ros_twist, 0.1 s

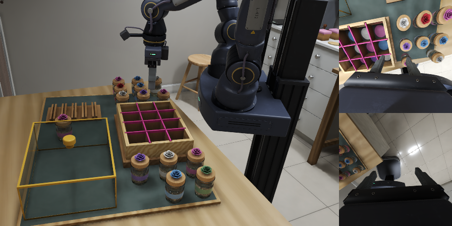R 414 -165 1124, 0 0 -100, 0 -100 0, 110. L 349 262 998, 0 1 -100, 6 -100 -1, 60. Base. Camera 266 1158 1384, 2 -87 -48, -100 -6 7

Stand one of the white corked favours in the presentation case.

right_twist: {linear: {x: 0.000, y: 0.000, z: 0.000}, angular: {x: 0.00, y: 0.00, z: 0.00}}
right_gripper: {position: 0.110}
left_twist: {linear: {x: 0.002, y: -0.217, z: -0.002}, angular: {x: -0.01, y: -0.03, z: -0.71}}
left_gripper: {position: 0.060}
cmd_vel: {linear: {x: 0.000, y: 0.000}, angular: {z: 0.00}}
